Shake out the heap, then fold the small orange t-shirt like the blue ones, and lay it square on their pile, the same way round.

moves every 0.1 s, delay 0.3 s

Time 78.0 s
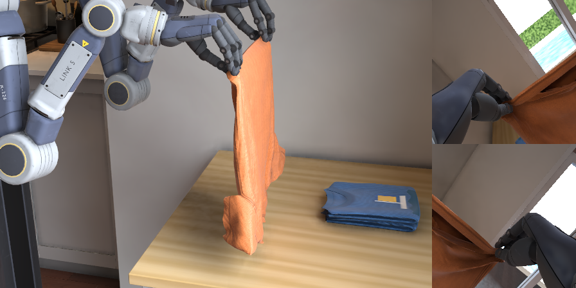C521 R507568525562579500579438499000t516538626i523550626m504548625r487547622l473549609e412609520 L524568588553579469432562539000t516461626i522447627m505447626r487453622l472451609e444610633

hold
R499500501
hold
hold
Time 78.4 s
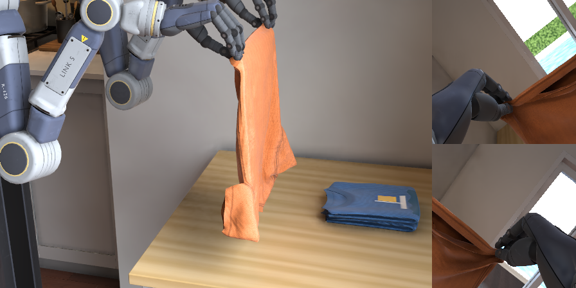C521 R508563525567574500574433499000t516538626i523550626m504548625r487547622l473549609e414608519 L525563588558574466436567537000t516461626i522446627m505447626r487453622l472451609e445610631

hold
hold
hold
hold
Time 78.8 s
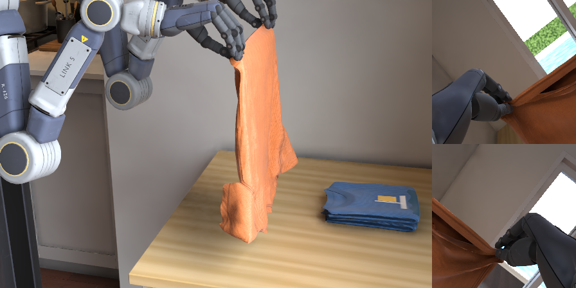C521 R508563525567574500574433499000t516538626i523550626m504548625r487547622l473549609e414608519 L525563588558574466436567537000t516461626i522446627m505447626r487453622l472451609e445610631

hold
hold
hold
hold
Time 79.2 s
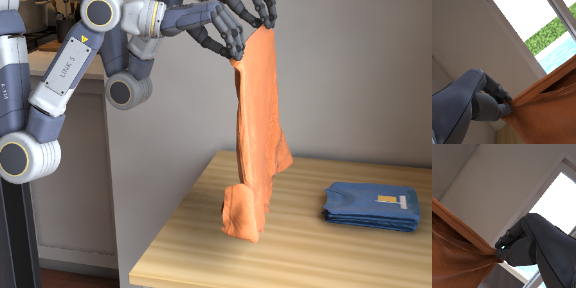C521 R508563525567574500574433499000t516538626i523550626m504548625r487547622l473549609e414608519 L525563588558574466436567537000t516461626i522446627m505447626r487453622l472451609e445610631

hold
hold
hold
hold
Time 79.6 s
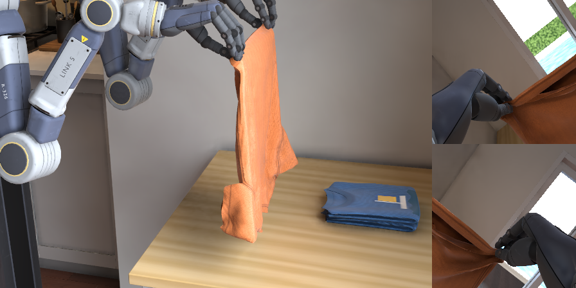C521 R508563525567574500574433499000t516538626i523550626m504548625r487547622l473549609e414608519 L525563588558574466436567537000t516461626i522446627m505447626r487453622l472451609e445610631

hold
hold
hold
hold
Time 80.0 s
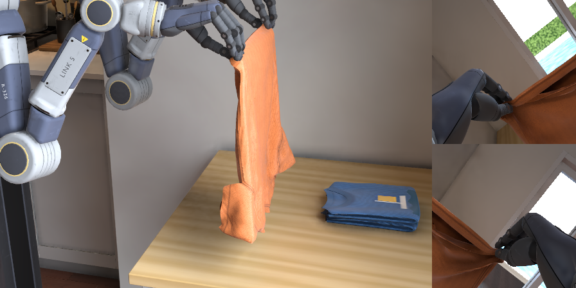C521 R508563525567574500574433499000t516538626i523550626m504548625r487547622l473549609e414608519 L525563588558574466436567537000t516461626i522446627m505447626r487453622l472451609e445610631

hold
hold
hold
hold
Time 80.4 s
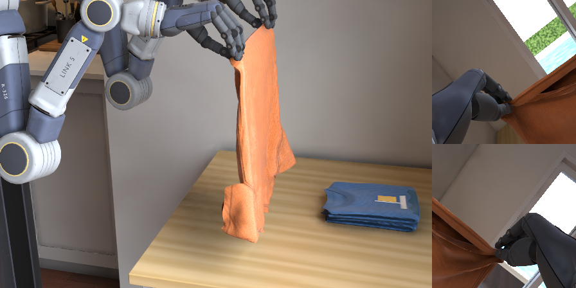C521 R508563525567574500574433499000t516538626i523550626m504548625r487547622l473549609e414608519 L525563588558574466436567537000t516461626i522446627m505447626r487453622l472451609e445610631

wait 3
R507501498 L507501498
R516502495500500501500 L516502495
R524503492e511492488 L524503493
R529504490e512491487 L529505491500500501500
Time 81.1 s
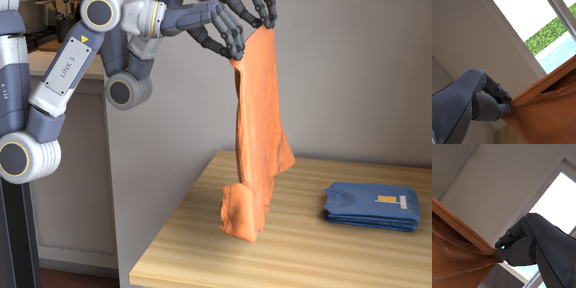C521 R508563525567574500574433499000t516538626i523550626m504548625r487547622l473549609e414608519 L525563588558574466436567537000t516461626i522446627m505447626r487453622l472451609e445610631

R532505489 L532505490
R533505490500500500500 L534505489501500500500
R533505489 L534505490
R532506490500500501500 L532506490500500500500
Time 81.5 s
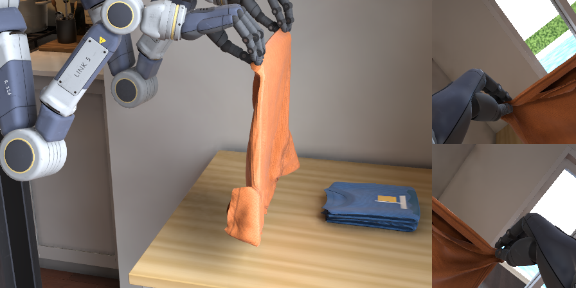C521 R519565521566575500575434499000t516538626i523550626m504548625r487547622l473549609e418605515 L536565584557575466435566537000t516461626i522446627m505447626r487453622l472451609e450608629

R529507491 L529507491
R525507492 L524507492500500500500
R517507494 L517507495
R509507497499500500500 L510507498500499500500
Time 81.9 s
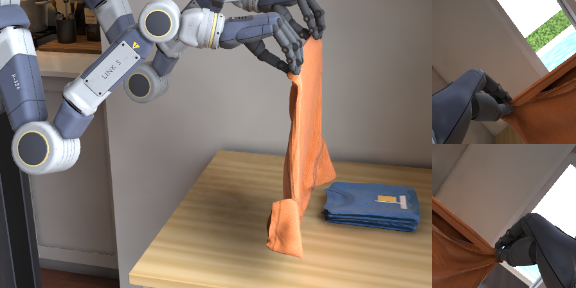C521 R534568517565576500576435499000t516538626i523550626m504548625r487547622l473549609e426601511 L551568579556576467434565538000t516461626i522446627m505447626r487453622l472451609e458603626

R503508500499500501500 L503508500501499501500
R499509501 L498509501
R496510501500500501500 L496511501501500501500
R495512501500500502500 L496512501
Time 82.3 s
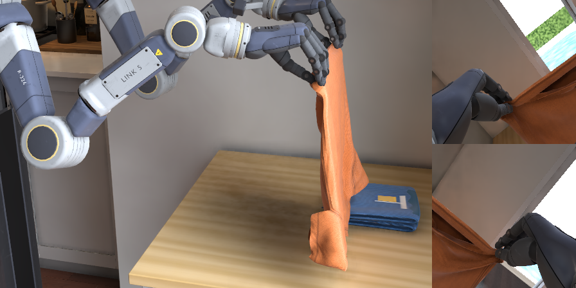C521 R543572514564577500577436500000t516538626i523550626m504548625r487547622l473549609e429598510 L560572576556576467434565538000t516461626i522446627m505447626r487453622l472451609e461601625

R494514502500500502500 L495513502500500502500
R494514503500500502500 L493514502501500502500
R493514503 L492515503501500501500
R491515503500500502500 L491516503501500501500
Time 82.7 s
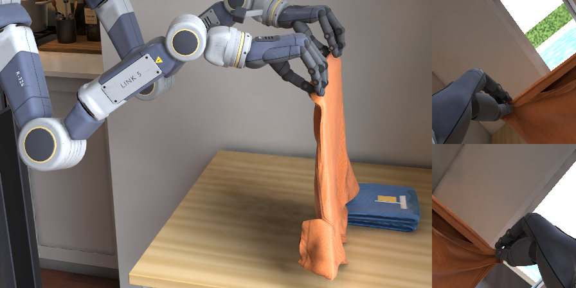C521 R542577514563578500578437500000t516538626i523550626m504548625r487547622l473549609e427600511 L559577577555578469433563539000t516461626i522446627m505447626r487453622l472451609e459603626

R489517503500500503500 L489517503501500503500
R486519504500500504500 L486518504502500503500
R482521506500500504500 L482520505502500503500
R478522507500500504500 L478522506502500504500
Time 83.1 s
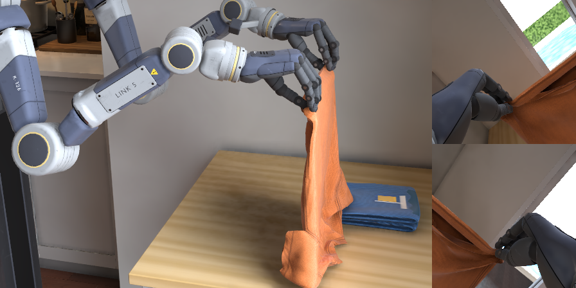C521 R539584515560580500580440500000t516538626i523550626m504548625r487547622l473549609e423603514 L556584577552580470431561540000t516461626i522446627m505447626r487453622l472451609e454605628

R474523508500500504500 L474524508502500504500
R471524509500500504500 L471524508502500504500
R470525509500500504500 L470525508502500504500
R470525509500500504500 L470526509502501503500
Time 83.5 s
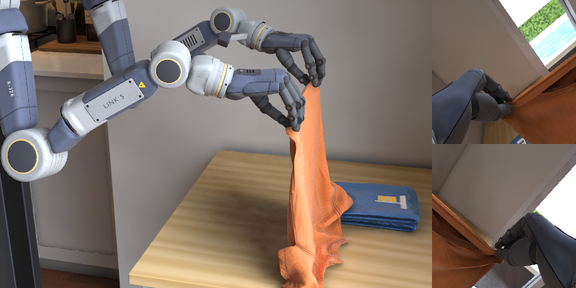C521 R533592516556583500583444500000t516538626i523550626m504548625r487547622l473549609e416607518 L550592579549583472428556541000t516461626i522447627m505447626r487453622l472451609e447609631

R471526509500500505500 L471526508502501503500
R472526508500500505500 L472526508502500504500
R473526508500500504500 L473526507502500504500
R474527508500500504500 L473526507503500504500
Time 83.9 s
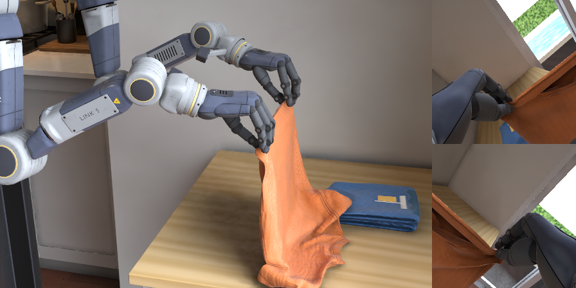C521 R519605520551586500586449499000t516538626i523550626m504548625r487547622l473549609e403612529 L536605583544586474425550543000t516461626i522447627m505447626r487453622l472451609e434613637

R473527507500500505500 L473527507503500504500
R473528508500500505500 L473528507502500504500
R473529508500500505500 L473529508502500504500
R473528507500500505500 L473529508502500504500
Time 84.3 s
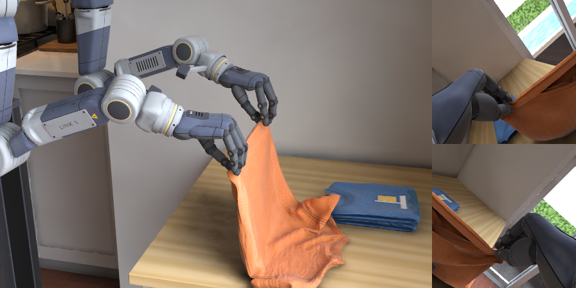C521 R508616524546589500589454499000t516538626i523550626m504548625r487547622l473549609e392614542 L525615586539589477423545545000t516461626i522447627m505447626r487453622l472451609e421614644

R474527508500500505500e484491530 L473528507502500504500
R475527508500500505500e485490528 L474527506502500504500
R476527507500500505500 L476526506503500504500
R476526507500500505500 L477526506503500504500
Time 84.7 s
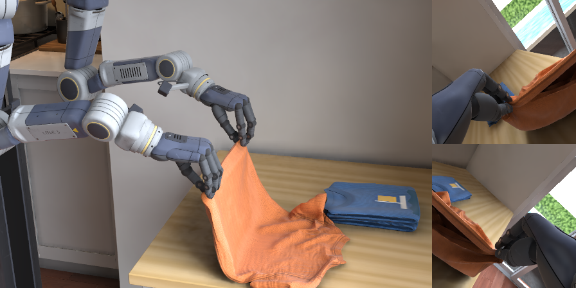C521 R494630527538593500593462499000t516538626i523550626m504548625r487547622l473549609e382611555 L511630590533592481420538546000t516460626i522447627m505448625r487453622l472451609e409612651

R477524506500500505500 L477525506502500504500
R478524506500500505500 L477524506502500504500
R478524507500500505500e485493506 L477524506503500505500
R478524507500500505500e484494503 L478523506503500505500
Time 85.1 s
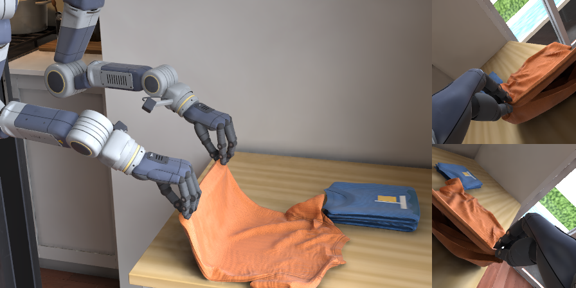C521 R485641530532595500595468499000t516538626i523550626m504548625r487547622l473549609e376607566 L502641592528595484418532547000t516460626i522447627m505448625r487453622l472451609e401609656

R478524506500500505500 L478523505502500504500
R479523505500500505500 L479523505503500504500
R480522506500500505500e488494499 L480522505503500504500
R481521506500500505500e487495496 L481521505502500504500
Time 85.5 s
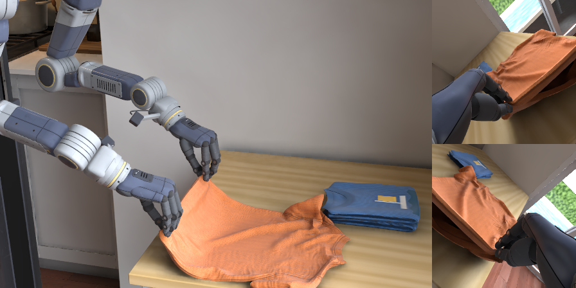C521 R473653533524597500597476499000t516538625i523550626m504548625r487547622l473549609e370604569 L490653595521597488416524548000t516460626i522447627m505448625r487453622l472451609e395606659

R483518504500500505500e492496499 L483519505502500505500
R485517504500500505500e496497503 L485517504503501505500
R487514504500500505500e498498504 L487514503503501504500
R490511503500500504500e500499503 L490511502502500504500
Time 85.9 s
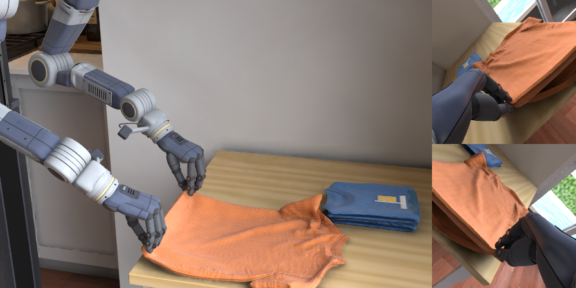C521 R464663536516599500599484499000t516539625i523551626m504548625r487547622l473549609e365601570 L481663597515599491414517549000t516460626i522447627m505448625r487453622l472451609e390604661

R495506501 L494506501
R498502500500500501500
L500500500501500500500
hold
